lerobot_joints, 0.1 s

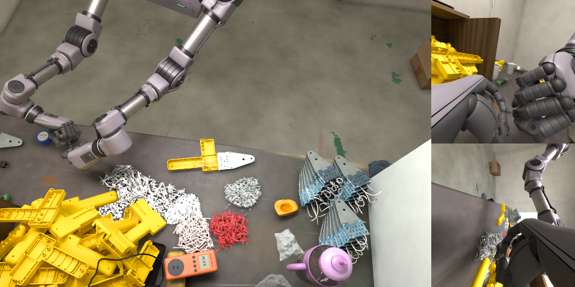R joints 57 1 51 63 -99 -133, 688 -83 129, 52 55 -65, -68 73 7, 0, tips 15 36 108, 22 56 109, 5 44 66, -12 41 59, -27 39 54. L joints 50 -17 54 36 -64 2, 696 -77 111, -15 -72 -68, -95 30 -10, 0, tips 16 -39 108, 21 -51 109, 5 -45 64, -12 -43 57, -28 -40 52. Torso joints 343. Base. Camera 897 546 1132, -40 -15 -91, -42 91 3
{"right_j1.pos": 57.1, "right_j2.pos": 0.8, "right_j3.pos": 51.4, "right_j4.pos": 63.2, "right_j5.pos": -98.6, "right_j6.pos": -132.7, "right_grip.pos": 0, "right_thumb_x.pos": 15.2, "right_thumb_y.pos": 35.6, "right_thumb_z.pos": 108.3, "right_index_x.pos": 21.6, "right_index_y.pos": 55.6, "right_index_z.pos": 109.3, "right_middle_x.pos": 5.0, "right_middle_y.pos": 43.5, "right_middle_z.pos": 66.3, "right_ring_x.pos": -11.6, "right_ring_y.pos": 41.3, "right_ring_z.pos": 59.3, "right_little_x.pos": -27.4, "right_little_y.pos": 38.9, "right_little_z.pos": 53.8, "left_j1.pos": 49.8, "left_j2.pos": -16.8, "left_j3.pos": 54.0, "left_j4.pos": 36.3, "left_j5.pos": -64.1, "left_j6.pos": 1.9, "left_grip.pos": 0, "left_thumb_x.pos": 15.5, "left_thumb_y.pos": -39.0, "left_thumb_z.pos": 107.8, "left_index_x.pos": 21.2, "left_index_y.pos": -51.4, "left_index_z.pos": 109.2, "left_middle_x.pos": 5.0, "left_middle_y.pos": -44.9, "left_middle_z.pos": 64.4, "left_ring_x.pos": -11.7, "left_ring_y.pos": -42.7, "left_ring_z.pos": 57.0, "left_little_x.pos": -27.6, "left_little_y.pos": -39.8, "left_little_z.pos": 51.8, "t1.pos": 342.9, "forward.pos": 0.0, "left.pos": 0.0, "turn_left.pos": 0.0}

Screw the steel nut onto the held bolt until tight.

{"right_j1.pos": 57.1, "right_j2.pos": 0.8, "right_j3.pos": 51.4, "right_j4.pos": 63.2, "right_j5.pos": -98.6, "right_j6.pos": -132.6, "right_grip.pos": 2, "right_thumb_x.pos": 15.2, "right_thumb_y.pos": 33.1, "right_thumb_z.pos": 108.3, "right_index_x.pos": 21.6, "right_index_y.pos": 58.2, "right_index_z.pos": 109.3, "right_middle_x.pos": 5.0, "right_middle_y.pos": 43.5, "right_middle_z.pos": 66.2, "right_ring_x.pos": -11.4, "right_ring_y.pos": 41.3, "right_ring_z.pos": 59.3, "right_little_x.pos": -27.2, "right_little_y.pos": 39.0, "right_little_z.pos": 53.7, "left_j1.pos": 49.8, "left_j2.pos": -16.8, "left_j3.pos": 54.1, "left_j4.pos": 36.3, "left_j5.pos": -64.1, "left_j6.pos": 1.9, "left_grip.pos": 0, "left_thumb_x.pos": 16.9, "left_thumb_y.pos": -42.4, "left_thumb_z.pos": 106.1, "left_index_x.pos": 21.3, "left_index_y.pos": -47.6, "left_index_z.pos": 107.2, "left_middle_x.pos": 5.0, "left_middle_y.pos": -44.9, "left_middle_z.pos": 64.3, "left_ring_x.pos": -11.6, "left_ring_y.pos": -42.8, "left_ring_z.pos": 56.9, "left_little_x.pos": -27.4, "left_little_y.pos": -39.9, "left_little_z.pos": 51.8, "t1.pos": 342.9, "forward.pos": 0.0, "left.pos": 0.0, "turn_left.pos": 0.0}
